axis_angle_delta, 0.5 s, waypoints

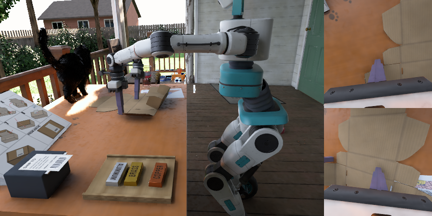R 618 -42 16, 0 35 -94, 4 -94 -35, 0. L 603 212 21, 1 0 -100, 4 -100 0, 0. Base. Camera 127 1146 413, 25 -90 -35, -97 -25 -5

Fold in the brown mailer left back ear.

right position: -0.4 0.2 -1.8; rotation: -0.31 0.86 0.42 0.7
left position: 0.8 -1.7 -1.1; rotation: -0.14 0.99 0.04 0.2
base: 0.0 0.0 0.0
